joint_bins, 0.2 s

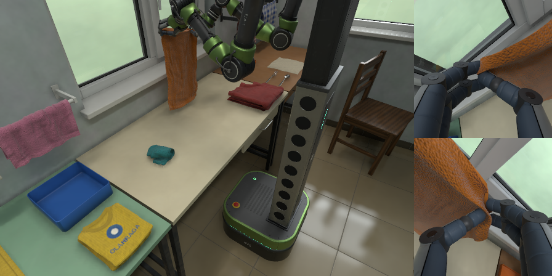R joints -13 3 121 19 -90 47, 604 -94 598, 87 0 -50, 37 -67 64, 0, tips 0 -5 140, 12 11 146, -12 12 146. L joints -7 4 126 24 -96 46, 605 130 643, 88 0 -47, -34 -70 -63, 0, tips 0 2 141, 12 -8 145, -12 -2 143. Torso joints 842. Base. Camera -282 1031 979, 46 -64 -62, -82 -57 -3

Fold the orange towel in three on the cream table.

128 128 128 128 128 128 0 128 128 128 128 128 128 128 128 128 128 128 128 128 128 128 0 128 128 128 128 128 128 128 128 128 128 128 128 128
